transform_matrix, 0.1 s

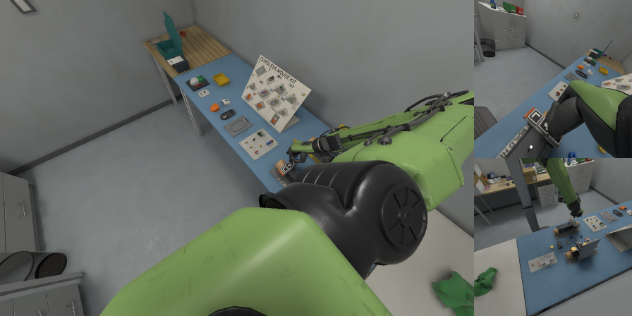R 256 -451 158, -12 19 -98, 94 33 -5, 0, tips 30 51 84, 17 50 125, 6 44 80, -10 40 73. Base. Camera 105 -36 838, 40 -26 -88, -54 -84 0
matrix: -0.314 0.942 -0.118 0.256 0.924 0.331 0.188 -0.451 0.216 -0.050 -0.975 0.158; gripper: 0.000; thumb: 0.030 0.051 0.084; index: 0.017 0.050 0.125; middle: 0.006 0.044 0.080; ring: -0.010 0.040 0.073
base: 0.000 0.000 0.000

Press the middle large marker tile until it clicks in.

matrix: -0.314 0.942 -0.118 0.256 0.924 0.331 0.188 -0.451 0.216 -0.050 -0.975 0.159; thumb: 0.022 0.045 0.082; index: 0.017 0.048 0.124; middle: 0.006 0.043 0.074; ring: -0.010 0.040 0.067
